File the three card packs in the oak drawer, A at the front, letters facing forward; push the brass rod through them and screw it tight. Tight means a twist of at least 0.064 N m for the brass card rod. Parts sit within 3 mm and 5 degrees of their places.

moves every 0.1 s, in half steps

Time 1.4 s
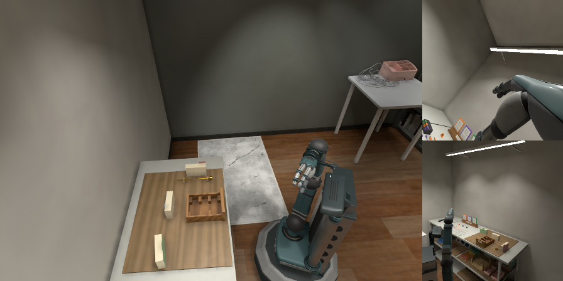C540 R572678390453554430461417462096t515488623i521606624m504606625e623758463

hold
R500498500
R500494500e500494500
R500486500e502486501
R500480500e502478501
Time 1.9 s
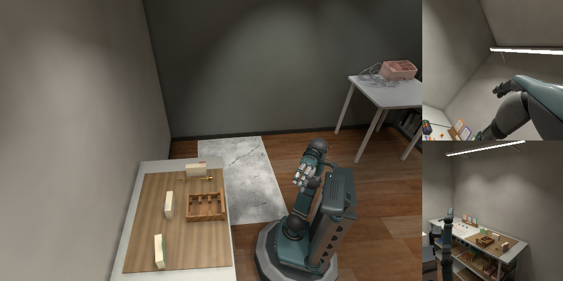C540 R572677390453554430461417462096t515488623i521606624m504606625e623757463

R500474500e502472501
R500468500e502466501
R500460500e500460500
R500454500e498456496
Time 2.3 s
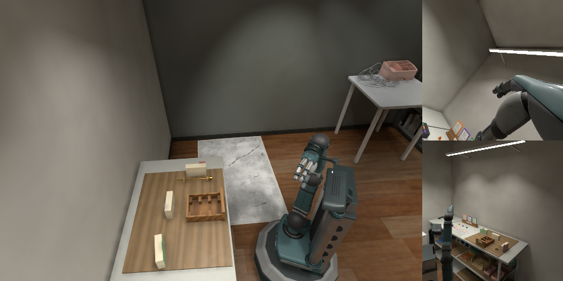C540 R572670389453554430461417461096t515488623i521606624m504606625e623750463

R500450500e492454490
R500448500e487454484
R500454500e494458491
R500458500e500458500
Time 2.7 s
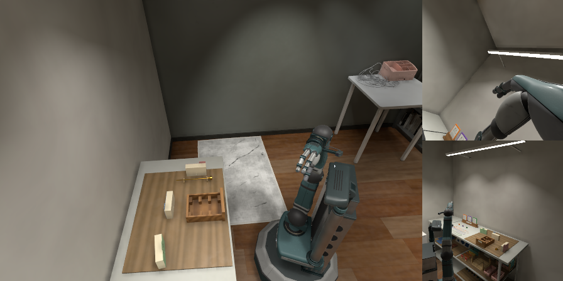C540 R572659389453554430460417461096t515488623i521606624m504606625e621740460

R500456500e500458500
R500456500e500456500
R500456500e500456500
R502456501e500458500
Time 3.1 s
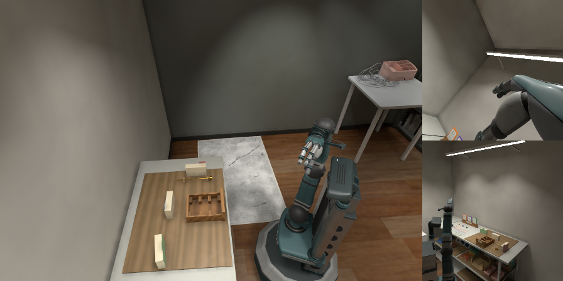C540 R572650390453554430461417461096t515488623i521606624m504606625e621731460

R500460500e503458502
R500462500e504460505
R500458500e500458500
R500456500e500458500
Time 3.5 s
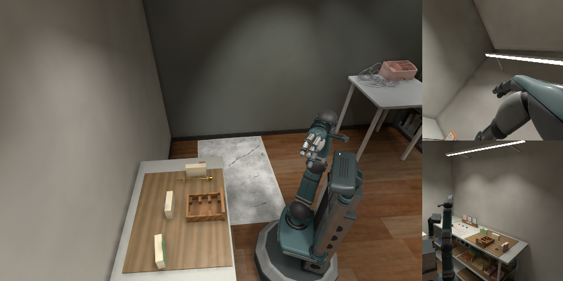C540 R572641390453554430461417461096t515488623i521606624m504606625e621722460

R500458500e502458504
R500456500e500458500
R500456500e500456500
R500454500e498456499
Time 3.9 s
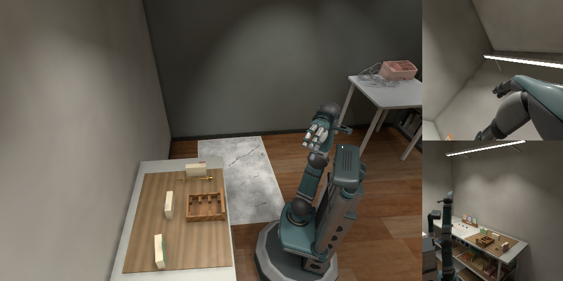C540 R572632389453554430461417461096t515488623i521606624m504606625e621713460

R500456503e502456501
R500460500e502458504
R500460500e502458504
R500456500e498458499
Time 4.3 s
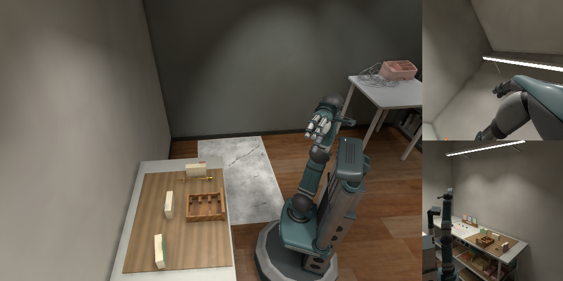C540 R572623390453554430461417461096t515488623i521606624m504606625e621704461

R500456500e498458499
R500458500e502458501
R500458500e500458500
R500458500e500458500
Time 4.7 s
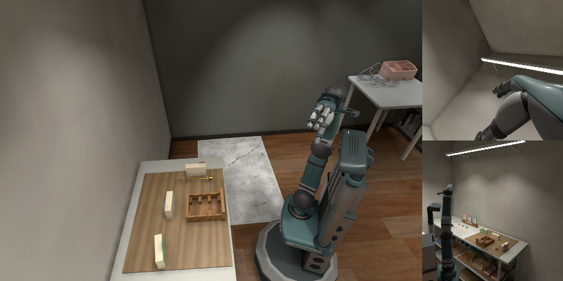C540 R572614390453554430461417461096t515488623i521606624m504606625e621695460

R500456500e498458499
R500458500e502458504
R500456500e500456500
R500456500e500456500
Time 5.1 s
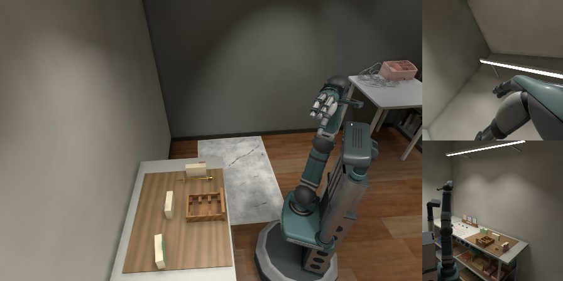C540 R572605390453554430461417461096t515488623i521606624m504606625e621686460

R500458500e502458501
R500460500e502458504
R500458500e502458501
R500458500e502458501
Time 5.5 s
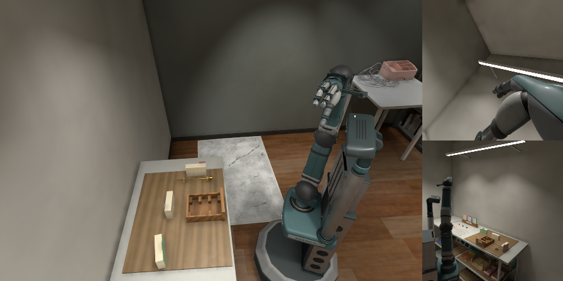C540 R572596389453554430461417461096t515488623i521606624m504606625e621677461

R500456500e498458499
R500456500e500458500
R500456500e498456499
R500458500e500458500
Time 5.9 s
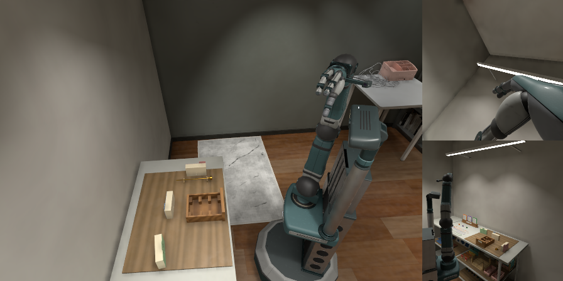C540 R572587389453554430461417461096t515488623i521606624m504606625e621668460

R500460500e504460505
R500466500e513460516
R500474503e515468518
R500482503e508478510
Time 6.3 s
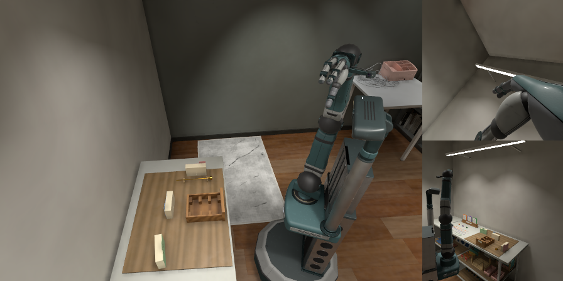C540 R572580390453554430461417462096t515488623i521606624m504606625e623659463

R500488500e500488500
hold
hold
hold
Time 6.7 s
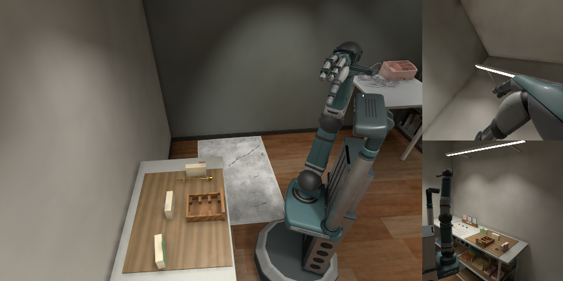C540 R572578390453554430461417461096t515488623i521606624m504606625e623658463

R500496500
R500484500e500486500
R500470500e502468501
R500456500e498456496
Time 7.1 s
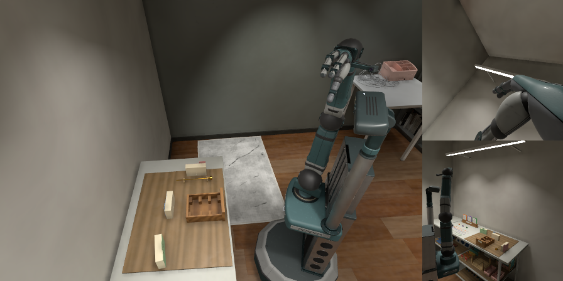C540 R572575389453554430461417462096t515488623i521606624m504606625e623655463

R500446500e485452482
R498450499e489454488
R498454499e496458495
R500454503e498456499
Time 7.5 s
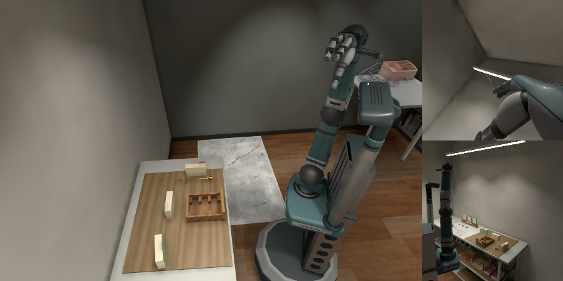C540 R572564389453554430461417461096t515488623i521606624m504606625e621645460

R502456501e502456501
R500458500e502458504
R500458500e502458504
R500464500e509460511
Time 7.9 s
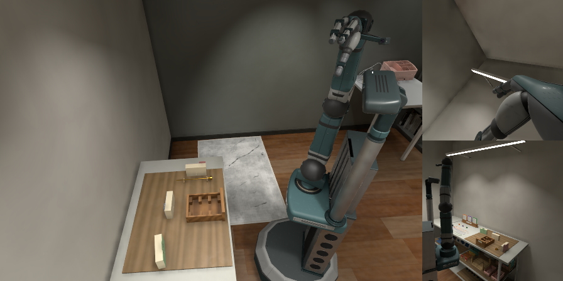C540 R572555390453554430461417462096t515488623i521606624m504606625e621636461

R500478500e515470520
hold
hold
hold
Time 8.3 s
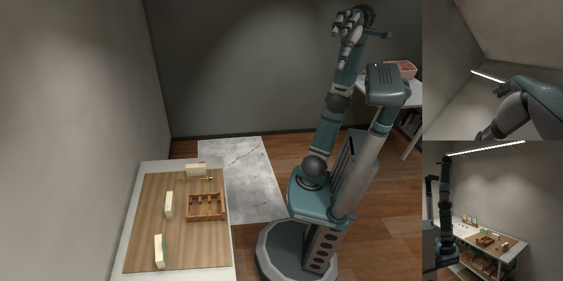C540 R573553390453554430461417462096t515488623i521606624m504606625e624632463

hold
hold
B502500503
B507500514
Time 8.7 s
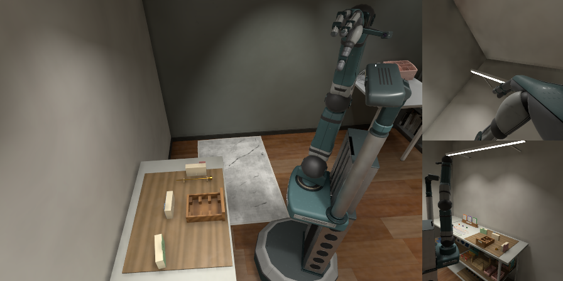C540 R573552390453554430461417461096t515488623i521606624m504606625e623632463

B516500530
R497500500 B524501547
B531502560
B535502568
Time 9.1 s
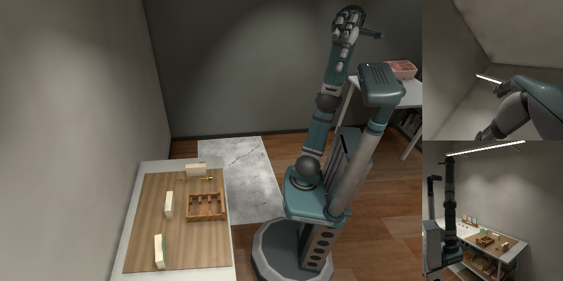C540 R571552386463554425466417457096t515488623i521606624m504606625e612632465

B537502569
B536502569
B533502564
B528502553
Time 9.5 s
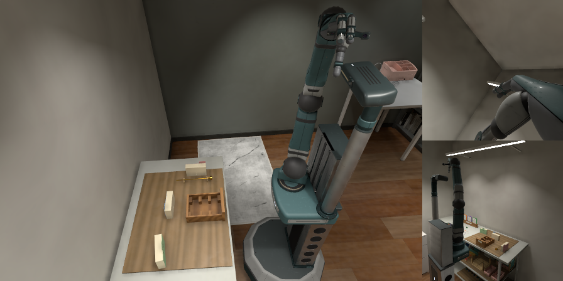C540 R569552379478554419475417451096t515488623i521606624m504606625e594632465

B521501538
B512501521
hold
hold
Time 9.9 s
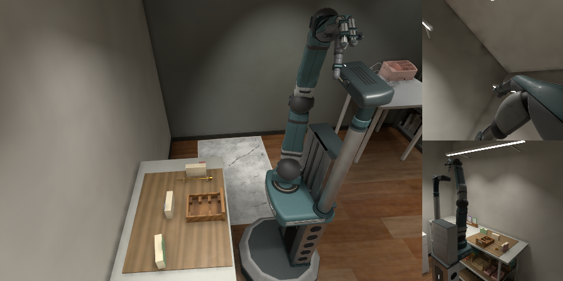C540 R568553376485554417479417449096t515488623i521606624m504606625e586632464

hold
R497500500
hold
hold
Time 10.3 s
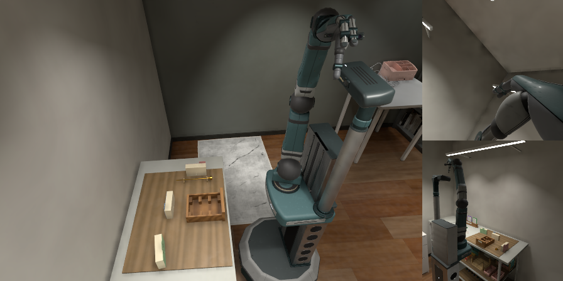C540 R568553377484554417479417449096t515488623i521606624m504606625e587632464

R478518490507508505500t500504501i500496501m500495500 B500500500
R451536476515516510500t500512501i500488501m500488500
R428552467522522513500i500486501m500488500
R415562465527524514500t500512500i500489500m500488500
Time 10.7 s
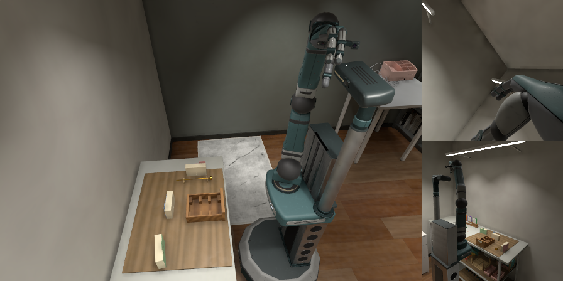C540 R560559373474560425479420444082t515498624i521594626m504596625e588632463

R404570470530524516500t500504500i500499500m500498500
R397574477531524515500t501518500i500490500m500494500
R394574484531524512500t500506500i500498500m500498500
R391576492532522510500t501519499i500489500m500492500
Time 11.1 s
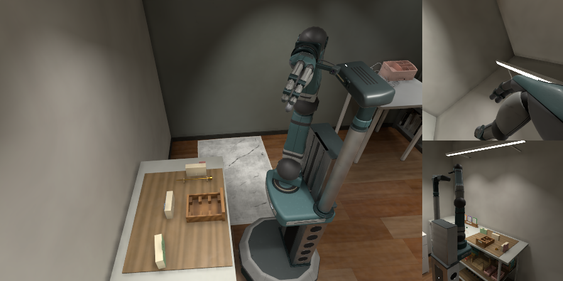C540 R538575368456571445476432431060t516512625i521585626m504589625e589632460

R391578499533520508500t499495500i500501500m500498500
R391580507533520508500m500499500
R391580517533518506500
R392580525532518503500
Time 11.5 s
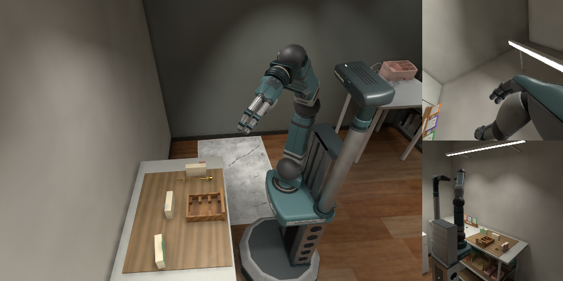C540 R516592369446578470469448421063t515508625i521586626m504586625e589631455

R395580532532516503500
R399580537530514502500
R403580545530514499500
R406580551531512497500
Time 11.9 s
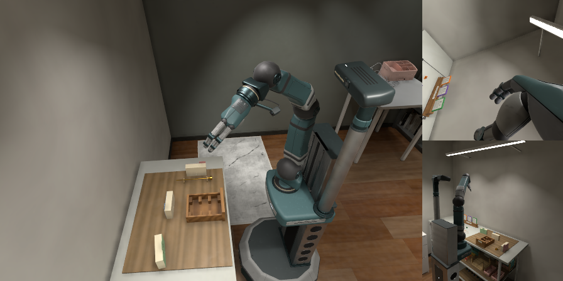C540 R495609377444582493460466415064t515507625i521586626m504586625e586631451

R408582558532510496500
R409582564531510495500
R415582570529510493500
R421582574527508492500
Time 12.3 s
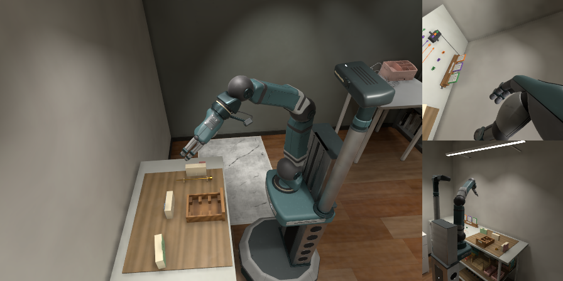C540 R477627390447584515453487413064t515507625i521586626m504586625e581630447

R426584578527508492500
R430584583527506489500
R435584586525506488500
R440584590524504487500
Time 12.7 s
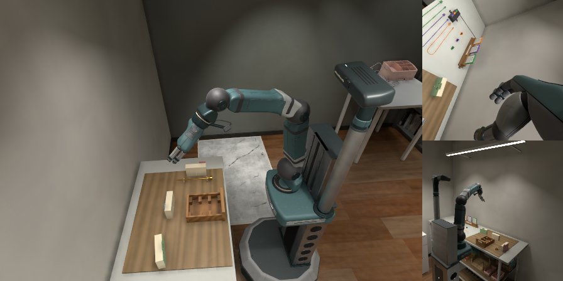C540 R463645407455583533450507414064t515507625i521586626m504586625e575631445

R448584593524502487500
R453584596523502484500
R457586600521502483500
R464586601519500484500
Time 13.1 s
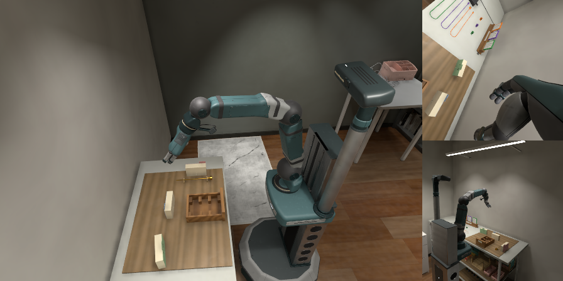C540 R453663426464581547450526417064t515507625i521586626m504586625e568632445

R471584601517500483500
R475586602517498483500
R480586603515496481500
R488588604514496480500
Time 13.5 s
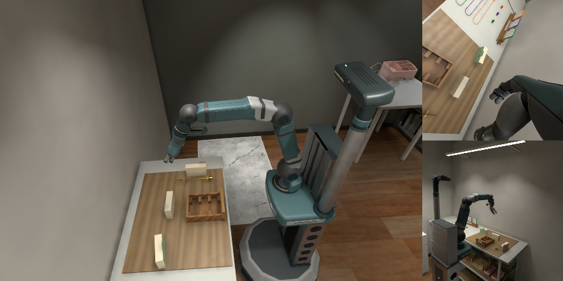C540 R448681447474578556456542421064t515507625i521586626m504586625e559634446

R494586603512496479500
R500588602510494478500
R502590602509494477500
R508590601508492479500
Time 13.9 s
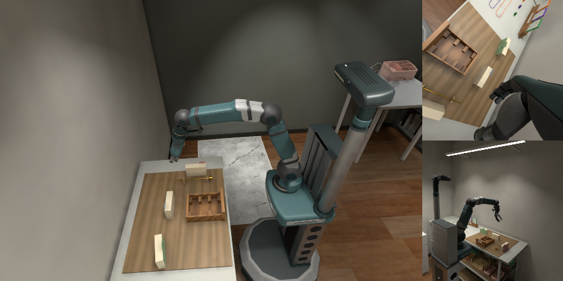C540 R448700468484577562467555423064t515507625i521586626m504586625e550637451

R515592598505490479500
R520594594503490478500
R525598590502488477500
R527598584500486478500
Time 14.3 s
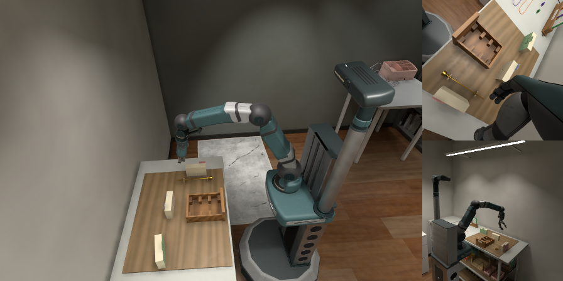C540 R452720488492577563482561423064t515507625i521586626m504586625e542641457

R529596577498484479500
R529590564497484481500
R524578546497486483500
R518560530496486488500
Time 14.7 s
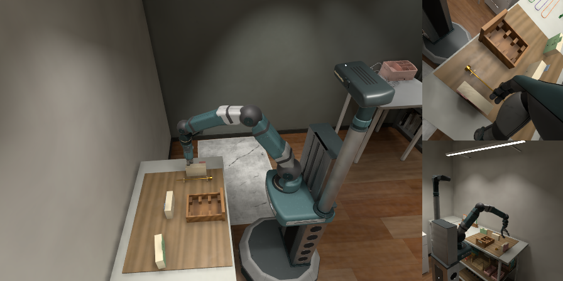C540 R457739502496579561500561421064t515507625i521586626m504586625e534648465

R510534514497492493500
hold
R500500500500500500500
hold
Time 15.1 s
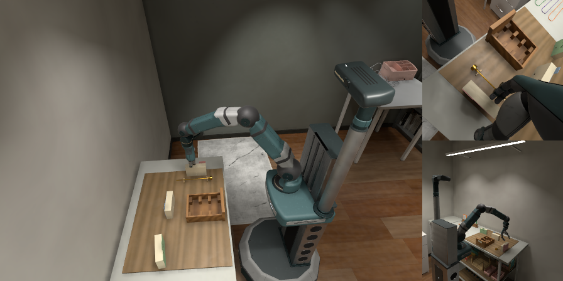C540 R459744504496580560505560420064t515507625i521586626m504586625e532649466

R501502498
R507516493500502500500
R512534489
R514552488500502500500
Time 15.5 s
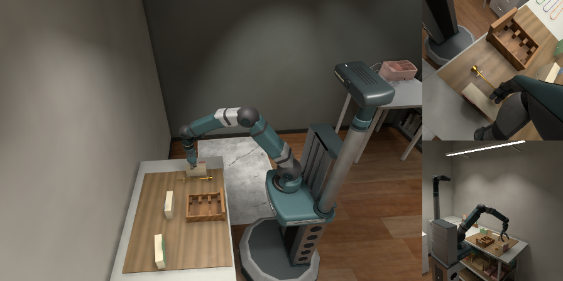C540 R460749502497580560504560420064t515507625i521586626m504586625e532649466

R511566491500502500500
R506570495
R502566497t501504500i500497500m500495500
R501552498
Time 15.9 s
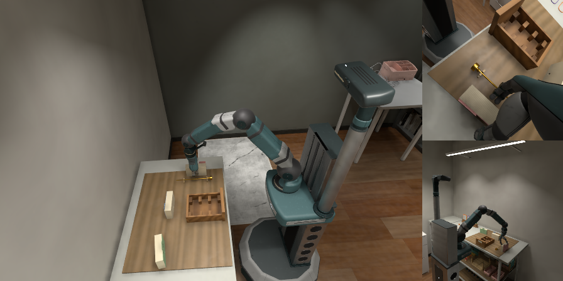C540 R462763501498580560504560420060t515509625i521585626m504584625e528653467

R500534500t500504500i500497500m500495500
R500516500t500504500i500496500m500495500
Rt500504500i500496500m500495500
Rt500504500i500496500m500495500
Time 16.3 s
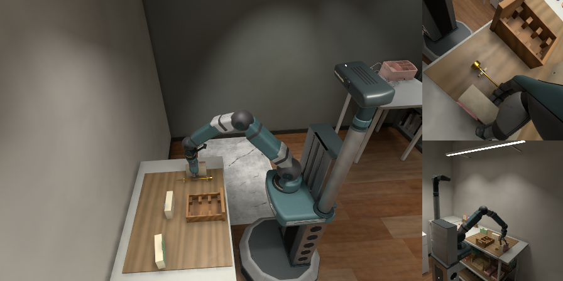C540 R462766501497580560504560420050t515514625i521580626m504578625e526655468

Rt500504500i500495500m500495500
Rt500499500i500495500m500495500
Ri500494500m500500499
Ri500494500
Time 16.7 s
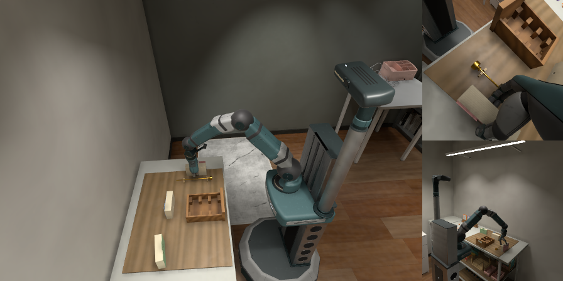C540 R462766501497580560504560420047t515513625i521574626m504575625e526655468

Rt500502500i500498500m500499500
Rt500510499i500495499m500496500
Rt501517498i500492498m500494499
Rt501520497i500489497m500494499
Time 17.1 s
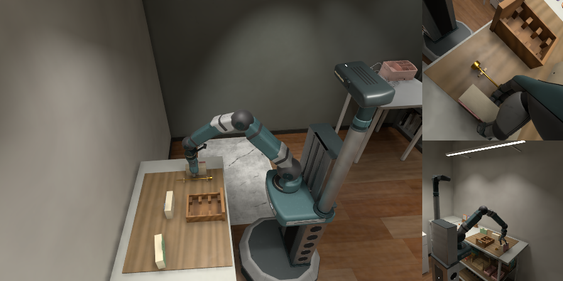C540 R462766501497580560504560420037t515520624i521571625m504572625e526655468

Rt501516497i499488497m500494498
Rt501513497i499486497m500491498
Rm500491498
R500498500t501513497
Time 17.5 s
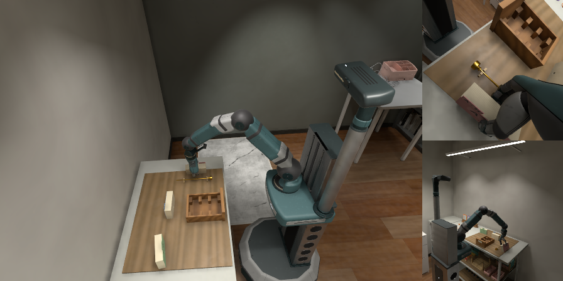C540 R462766501497580560504560420032t515522624i521568625m504569625e526655468

R500490500t501515497
R502476497500504500500
R508456479502516504500
R516440460501528508500
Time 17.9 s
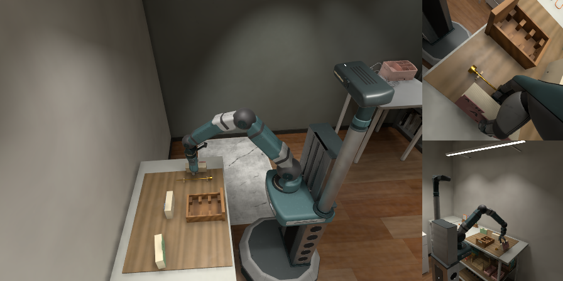C540 R463760498500580561497561421031t515522624i521567625m504568625e529652466

R522428444502538511500
R523426438500544510500
R524430434499546512500
R525436432498548513500
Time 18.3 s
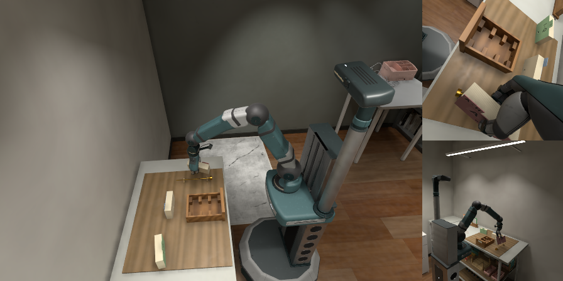C540 R468745485512580559467559426031t515522624i521567625m504568625e541642459

R527446433495550514500
R527458433494550513500
R526474431492550514500
R528484429490550515500
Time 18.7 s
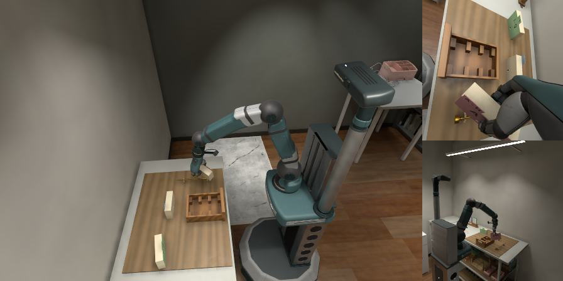C540 R475737471523585548436551442031t515522624i521567625m504568625e553636453

R529492430488548514500
R529496430487548515500
R529498430484548516500
R529498430482548515500
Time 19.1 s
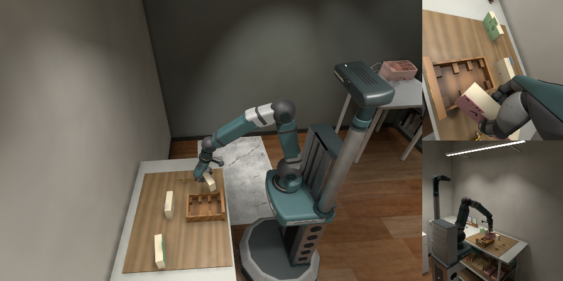C540 R481737456527591530415537464031t515522624i521567625m504568625e564632449

R530502429481548513500
R529510430479546512500
R527524436479540512500
R523540446480534511500
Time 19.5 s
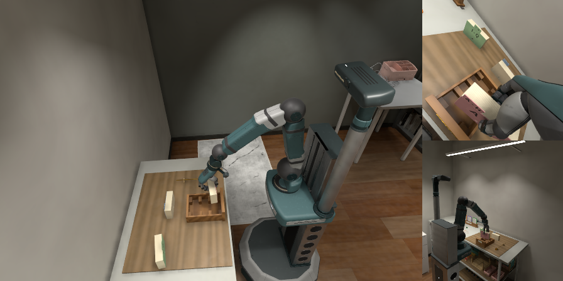C540 R487741442525597508404525488031t515522624i521567625m504568624e573631447

R517544461485524507500
R511538474491514503500
R506522485
R502508494
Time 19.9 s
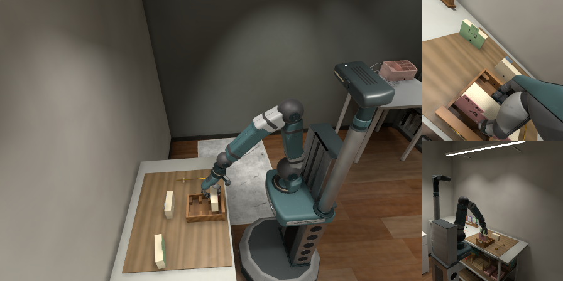C540 R489748437523597500403523495031t515522624i521567625m504568624e571631447

hold
hold
R500510500500502500500t500515497
R499524502498502499500
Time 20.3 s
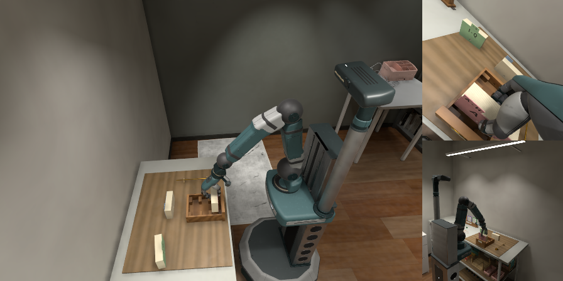C540 R489750437523597499403523496031t515522624i521567625m504568624e570631447

R499534502
R500540500
R500542500500500500500
R500542500
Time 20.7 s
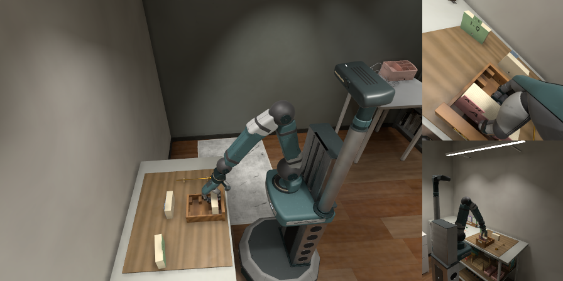C540 R489758437523597499403523496030t515522624i521567625m504568624e562633446

R500538500
R500532500
R500518500
hold
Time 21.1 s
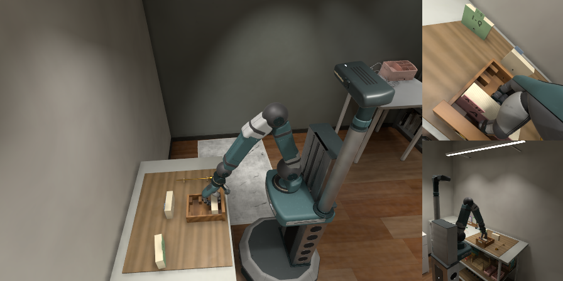C540 R489764437524597499403523496030t515522624i520567625m504567624e556635446

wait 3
R501502498t500511498i500493498m500496499
Rt500504500i500498500m500499500
Rt500499500i500501500m500501500
Rt500498500i500503500m500503500
hold
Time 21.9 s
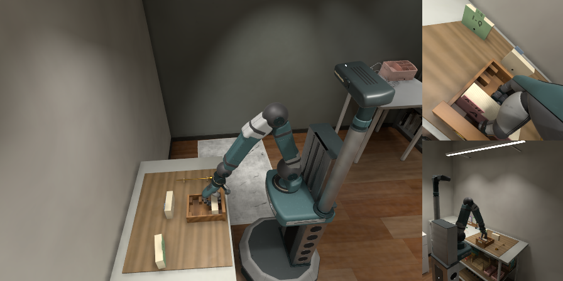C540 R489764436524597499403523496033t514520624i521568625m504569624e556635446

hold
R500496500
R500476500t501499500
R498452499
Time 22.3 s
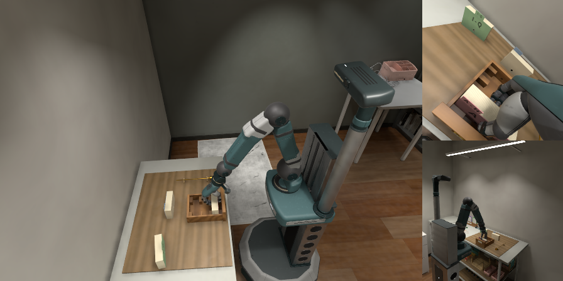C540 R489761436524597499403524496037t515519624i521570625m504571625e558634446

R491432491500498500500
R478426480500496497500t500500499
R459432461500492497500t500502500i500502500m500501500
R441444444499490494500t500496500i500508500m500508500
